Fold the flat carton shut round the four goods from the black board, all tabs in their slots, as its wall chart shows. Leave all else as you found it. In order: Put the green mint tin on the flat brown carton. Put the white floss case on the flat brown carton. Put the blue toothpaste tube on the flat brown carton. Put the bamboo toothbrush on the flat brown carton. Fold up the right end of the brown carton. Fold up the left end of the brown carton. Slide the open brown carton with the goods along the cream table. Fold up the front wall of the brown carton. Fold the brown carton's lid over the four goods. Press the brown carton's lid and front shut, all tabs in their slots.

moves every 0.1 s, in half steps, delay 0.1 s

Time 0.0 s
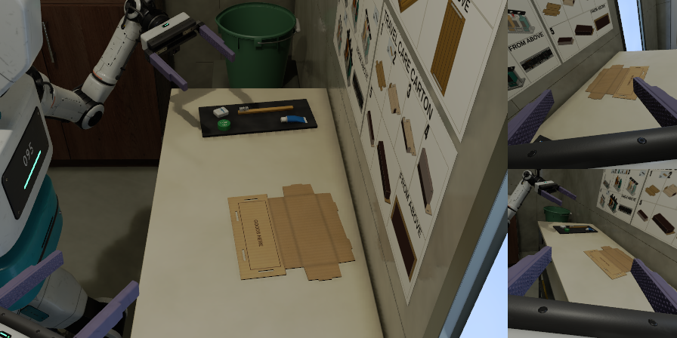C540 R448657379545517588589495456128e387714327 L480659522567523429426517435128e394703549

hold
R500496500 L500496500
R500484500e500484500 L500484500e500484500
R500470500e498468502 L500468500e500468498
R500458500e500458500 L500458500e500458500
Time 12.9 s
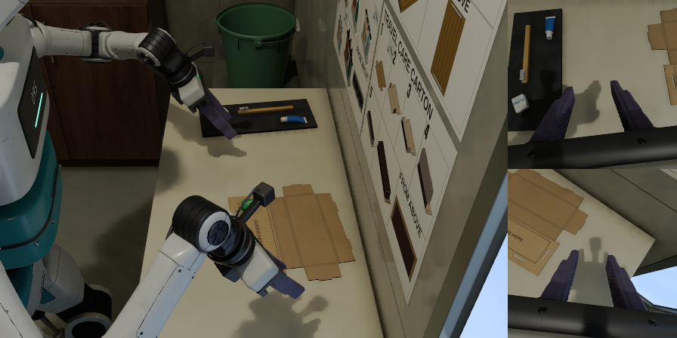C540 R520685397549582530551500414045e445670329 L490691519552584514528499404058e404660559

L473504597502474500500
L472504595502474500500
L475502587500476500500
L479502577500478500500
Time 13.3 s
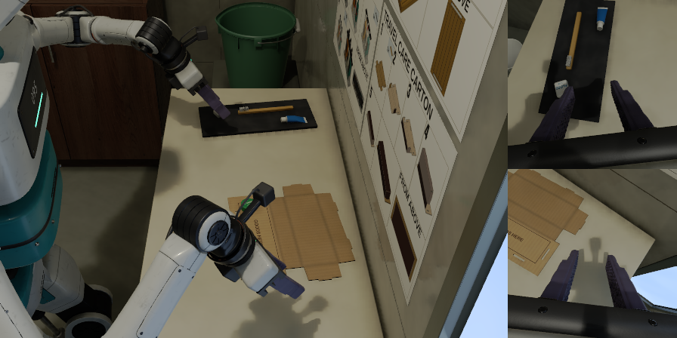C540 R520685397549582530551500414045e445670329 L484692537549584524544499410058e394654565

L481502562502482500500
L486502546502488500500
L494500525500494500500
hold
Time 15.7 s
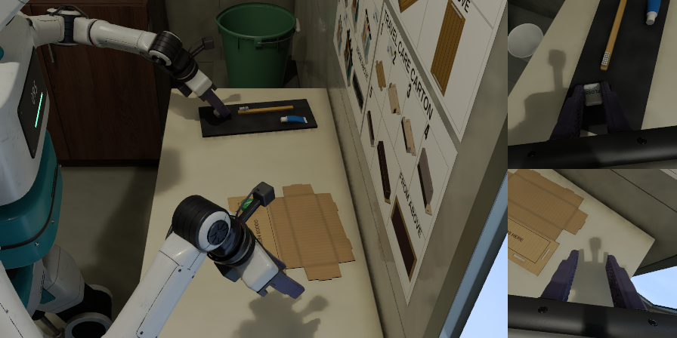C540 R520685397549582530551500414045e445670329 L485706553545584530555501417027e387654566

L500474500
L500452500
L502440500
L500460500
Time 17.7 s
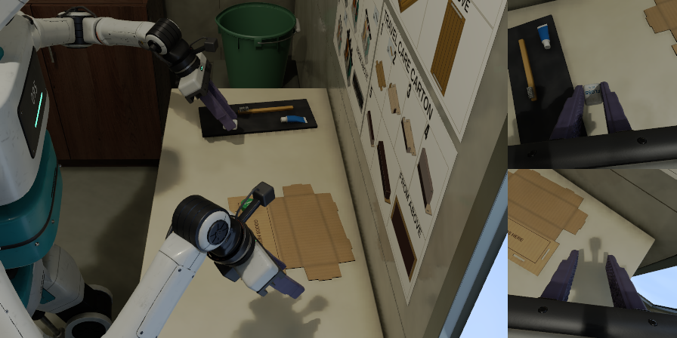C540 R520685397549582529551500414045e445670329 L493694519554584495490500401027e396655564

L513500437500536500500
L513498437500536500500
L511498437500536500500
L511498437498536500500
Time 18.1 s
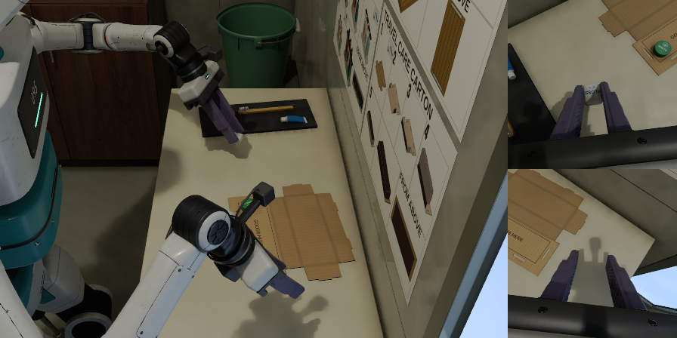C540 R520685397549582529551500414045e445670329 L496694505550584480462500407027e403658560

L511498437498536500500
L511498439500536500500
L511498439500536500500
L511498439500536500500
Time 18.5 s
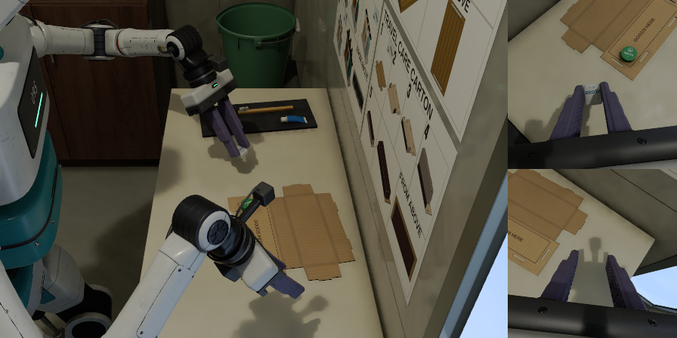C540 R520685397549582529551500414045e445670329 L498694490542584466438500422027e412660555

L511498439500536500500
L509498439498536500500
L509498439498536500500
L508498441500536500500
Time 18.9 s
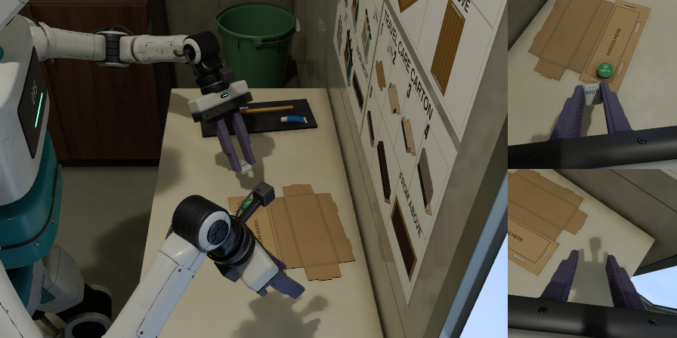C540 R520685397549582529551500414045e445670329 L501693477531584455418499442027e422661549

L508500441500536498500
L508500441500536498500
L510504441500536500500
L508514444500536500500
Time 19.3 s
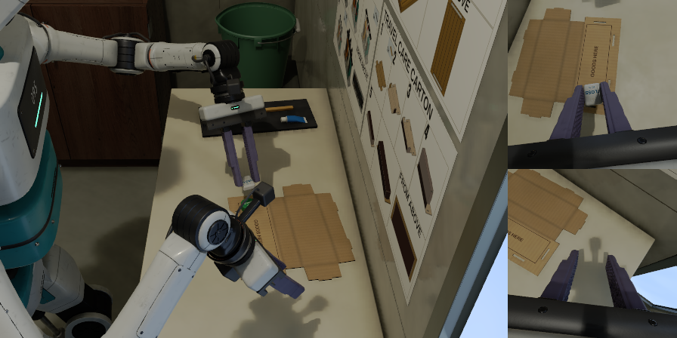C540 R520685397549582529551500414045e445670329 L503694463517584448405500468027e433660539

L506526452500532500500
L504544464500520500500
L504556476498510500500
L502550488
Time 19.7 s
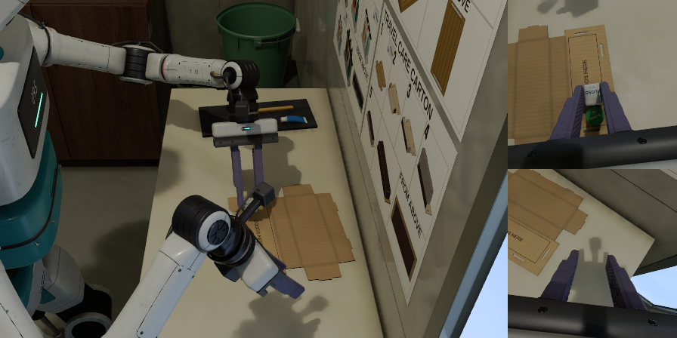C540 R520685397549582529551500414045e445670329 L504703455508584446401499485027e437662532

L500536498500500500514
L500520500502500498510
hold
hold
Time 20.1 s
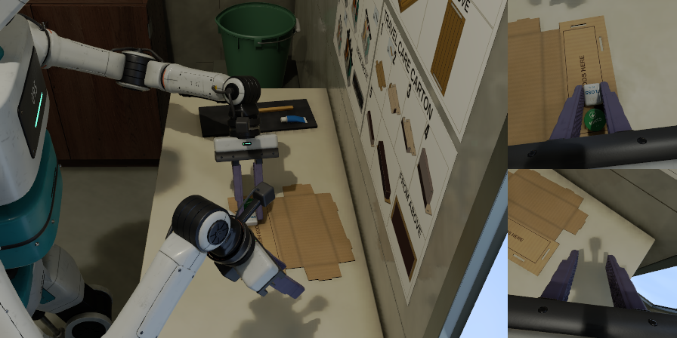C540 R520685397549582530551500414045e445670329 L504708454508584446401500485029e436664531

hold
hold
hold
hold
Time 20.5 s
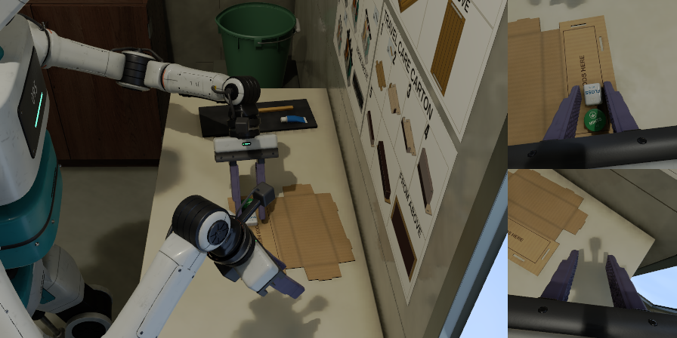C540 R520685397549582530551500414045e445670329 L504708454508584446401500485037e436664531

L500468502
L501436506500498500500
L507428519498488500500
L512438535498478500514
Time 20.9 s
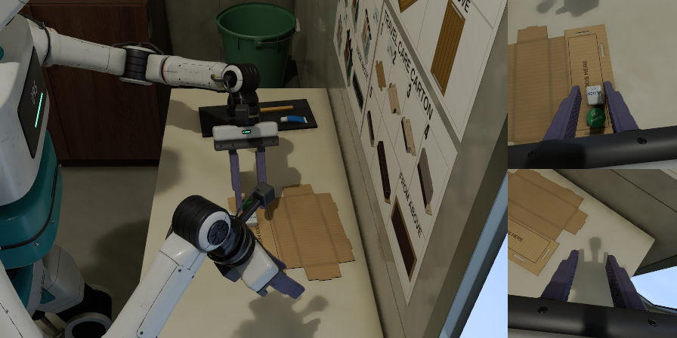C540 R520685397549582530551500414045e445670329 L504697456511584446402500481037e437660533

L516458551498472500500
L518478560498466498500
L519494564498464498500
L521500569498464498500
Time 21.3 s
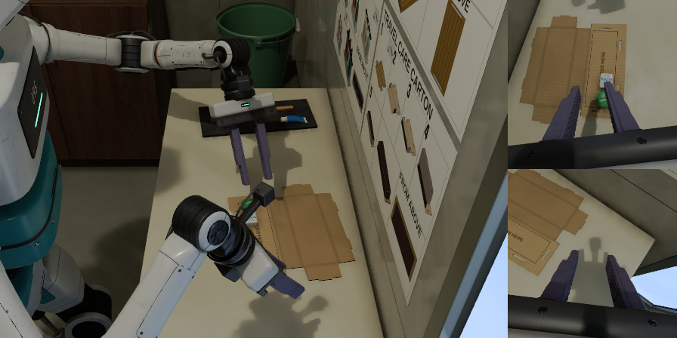C540 R520685397549582530551500414045e445670329 L508691469525583450410501457051e431658542

L521502569498464498500
L521502569498464498500
L518504570498464498500
L518504570498464498500
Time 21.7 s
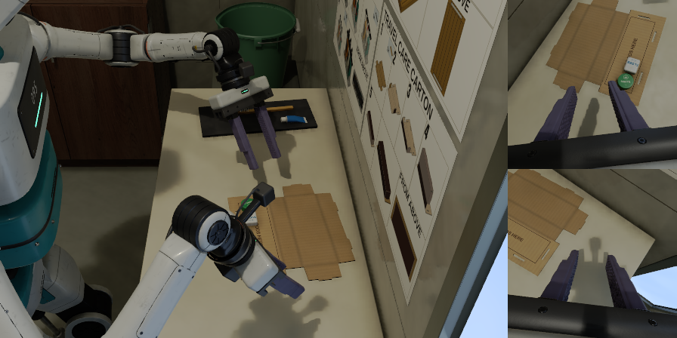C540 R520685397549582530551500414045e445670329 L513691485539582458425502434051e424658549

L518502570498464498500
L518502570500464498500
L518502570500464498500
L518502570498464498500
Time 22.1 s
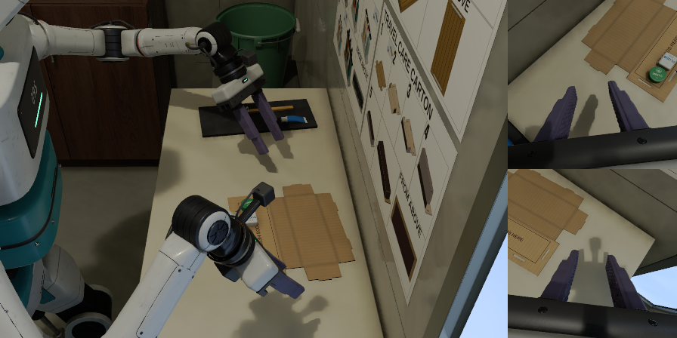C540 R520685397549582530551500414045e445670329 L517692501551581470447502415051e418658553

L518502572498464498500
L518504572498464498500
L516502572498464498500
L516502572500464498500
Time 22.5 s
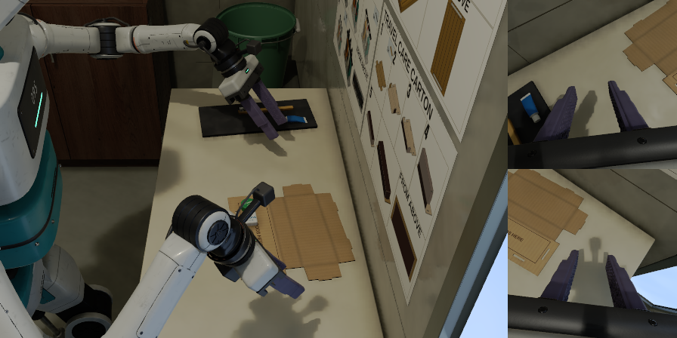C540 R520685397549582530551500414045e445670329 L521692517559579484472501404051e414658556

L516502572500462498500
L516504572498462498500
L514502571499464496500
L514502571501464496500
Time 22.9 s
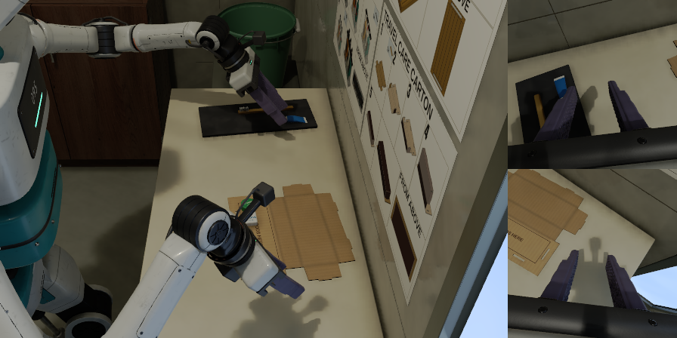C540 R520685397549582530551500414045e445670329 L524693533563578501501500400051e413658556

L513502563500468498500
L510500550500474498500
L505500529500486498500
L503500509500496500500
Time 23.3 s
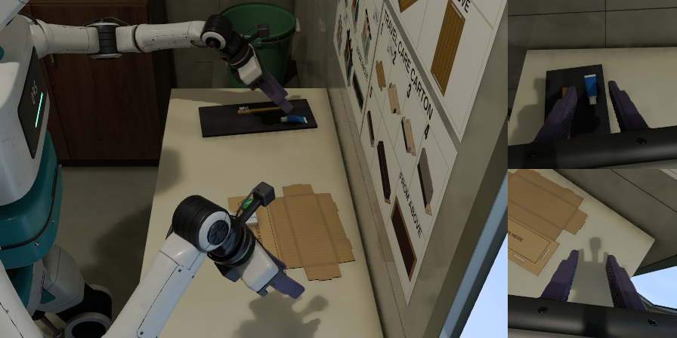C540 R520685397549582530551500414045e445670329 L526693544562577512520500402051e414658556

L500500500
hold
hold
hold
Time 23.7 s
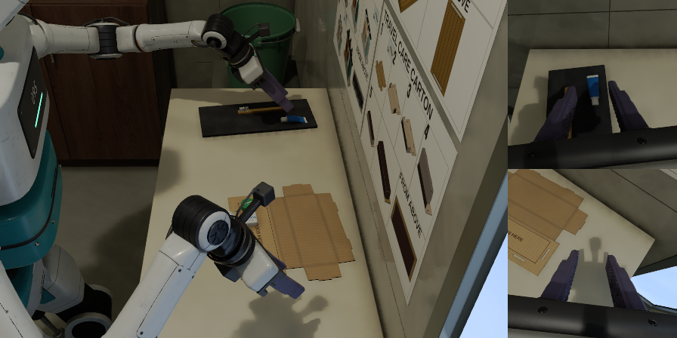C540 R520685397549582530551500414045e445670329 L526693544562577513520500402051e414658556

L514520502
L528540505500502500500
L528546503
L522542502
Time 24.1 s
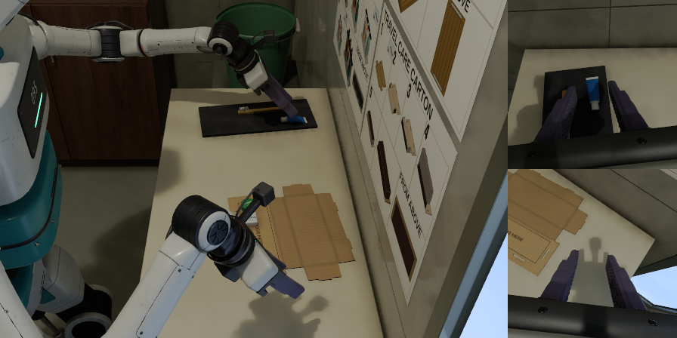C540 R520685397549582529551500414045e445670329 L531700545562577512519500402051e417660553

L512536502500500498500
L506528501
L504516503
hold
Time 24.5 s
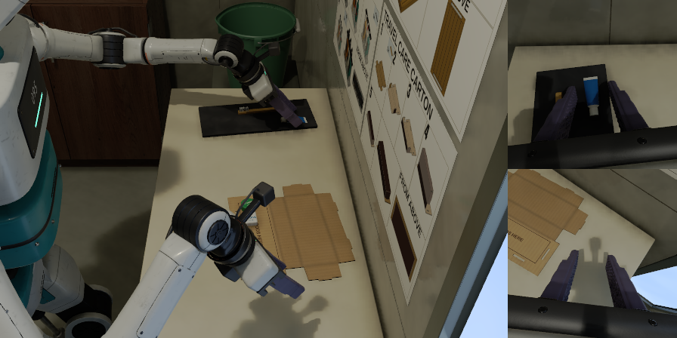C540 R520685397549582530551500414045e445670329 L533706545563577512519500402051e417662551

hold
L498498500500500500462
hold
L500500500
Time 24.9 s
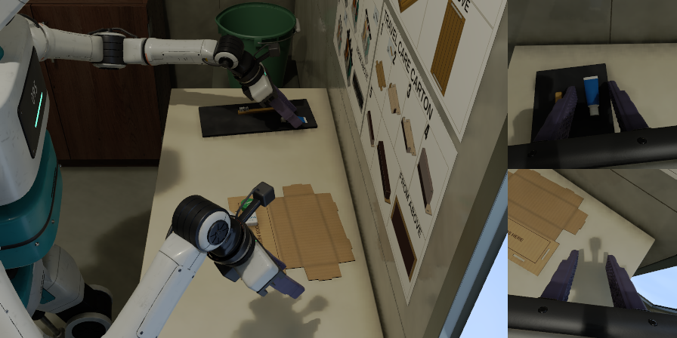C540 R520685397549582530551500414045e445670329 L533706545563577512519500402051e417662551

hold
hold
hold
hold
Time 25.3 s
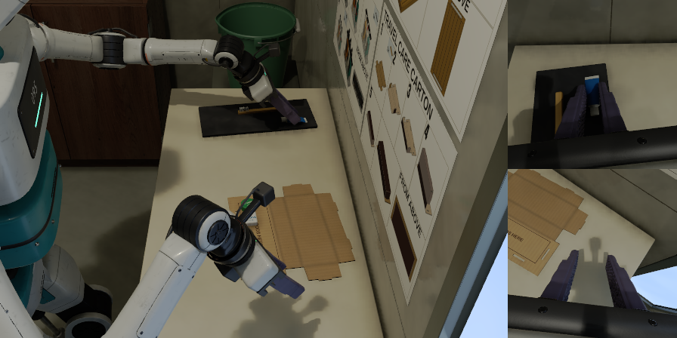C540 R520685397549582530551500414045e445670329 L533706545563577512519500402020e417662551

hold
L500498500
L500488500500500500490
L500474500
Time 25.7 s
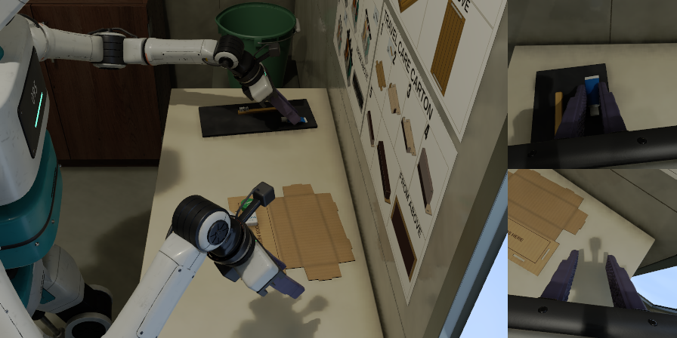C540 R520685397549582530551500414045e445670329 L533705545563577512519500402020e417662551

L500452500
L502440500
L500458500
hold
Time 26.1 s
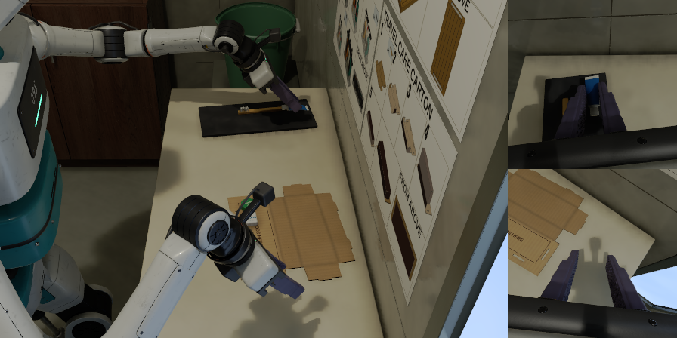C540 R520685397549582530551500414045e445670329 L533695545563577512519500402020e419658553

hold
hold
hold
hold
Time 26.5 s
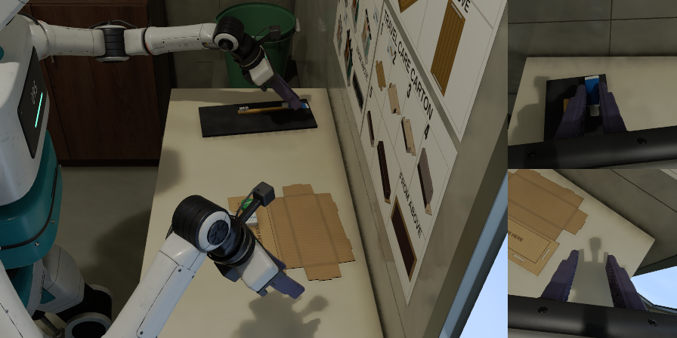C540 R520685397549582530551500414045e445670329 L533695545563577512519500402020e419658553

L495500469500514500500
L489498435500526500500
L485498420500532500500
L484498416500534500500
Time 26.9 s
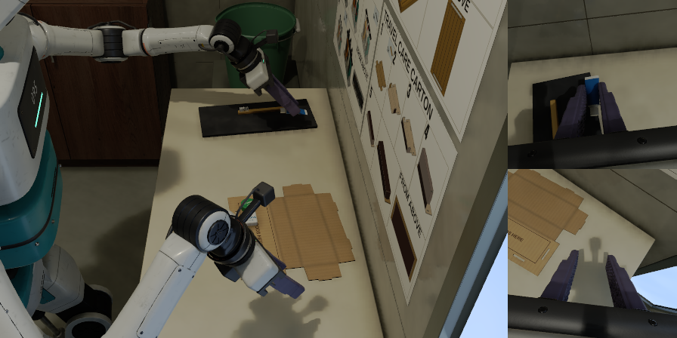C540 R520685397549582530551500414045e445670329 L531695536564577504506500400020e418659553

L484498414498536500500
L482498414498536502500
L482498414500536502500
L482498414500536500500
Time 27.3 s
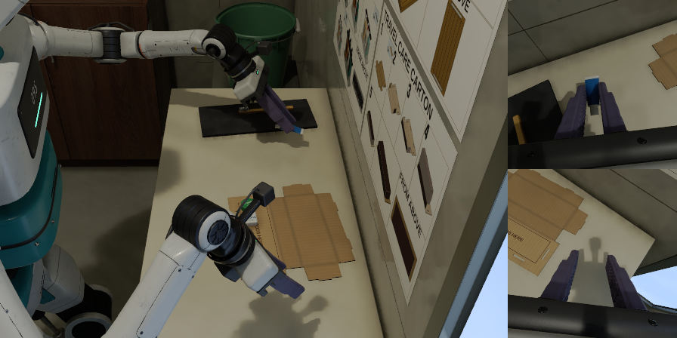C540 R520685397549582530551500414045e445670329 L527694514562577485475500403020e418660552

L482498414500536500500
L480498413500536500500
L480498413498534500500
L480498415498534500500
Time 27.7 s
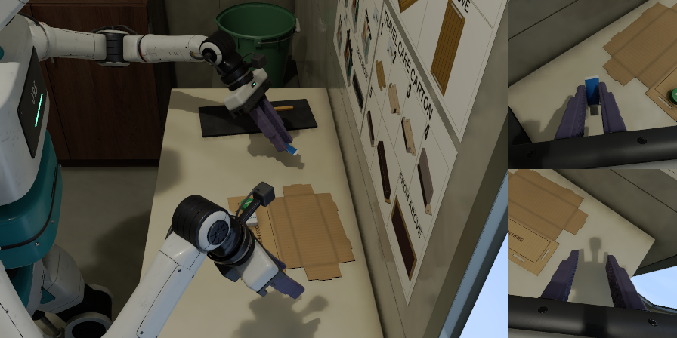C540 R520685397549582530551500414045e445670329 L523694495555577468450500413020e421661550

L480498415500536500500e522510475
L480498415500536500500
L480500415500534502500
L480498417500534502500
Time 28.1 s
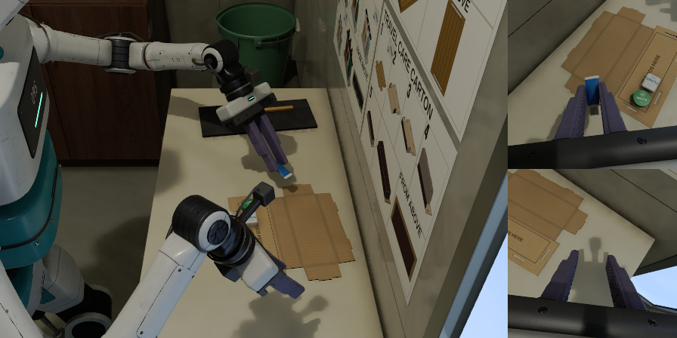C540 R520685397549582529551500414045e445670329 L518694476544577455429500430020e426662544

L480498417500536500500
L478498417498536500500
L478498417498534500500
L478498417500534500500
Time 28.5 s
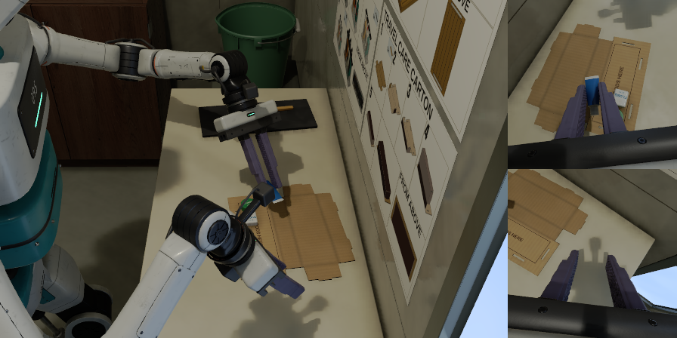C540 R520685397549582529551500414045e445670329 L513693457530577444412500452020e434662536

L478498417500536500500
L477500419500534500500
L478514425500532500500
L481532432500530500500
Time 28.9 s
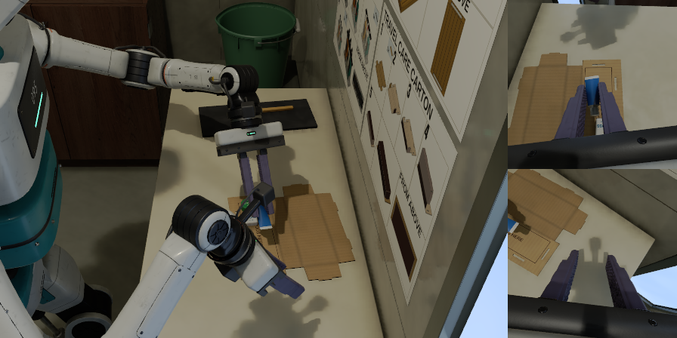C540 R520685397549582529551500414045e445670329 L508694439514577438403500477020e441661525

L488548453500518500500
L494554475
L498548489
L498534498498500500515
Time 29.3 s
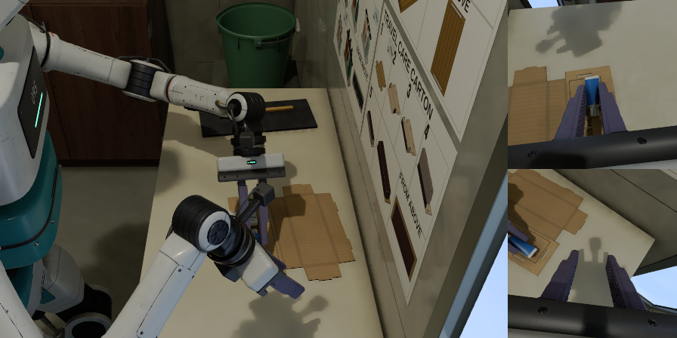C540 R520685397549582530551500414045e445670329 L507705432509577437401499485020e442665519

L500518500500500500510
L502506500
hold
hold
